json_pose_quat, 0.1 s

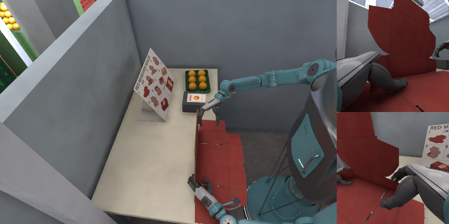R 516 -177 102, -6 70 -71, 99 11 3, 68, tips 15 5 124, 21 88 125, 4 88 125. L 549 103 17, 23 -86 -45, -84 6 -54, 49, tips 32 -18 123, 21 -84 126, 4 -82 125. Base. Camera 543 503 952, 18 -65 -74, -98 -16 -10
{"right": {"position": [0.516, -0.177, 0.102], "rotation": [0.274, -0.612, -0.693, -0.266], "gripper": 0.068, "thumb": [0.015, 0.005, 0.124], "index": [0.021, 0.088, 0.125], "middle": [0.004, 0.088, 0.125]}, "left": {"position": [0.549, 0.103, 0.017], "rotation": [0.170, 0.475, -0.708, 0.494], "gripper": 0.049, "thumb": [0.032, -0.018, 0.123], "index": [0.021, -0.084, 0.126], "middle": [0.004, -0.082, 0.125]}, "base": [0.000, 0.000, 0.000]}

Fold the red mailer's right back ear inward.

{"right": {"position": [0.539, -0.183, 0.093], "rotation": [0.298, -0.635, -0.650, -0.294]}, "left": {"position": [0.548, 0.101, 0.005], "rotation": [0.162, 0.474, -0.713, 0.490], "gripper": 0.056, "thumb": [0.015, -0.010, 0.124], "index": [0.021, -0.082, 0.126], "middle": [0.004, -0.081, 0.126]}}
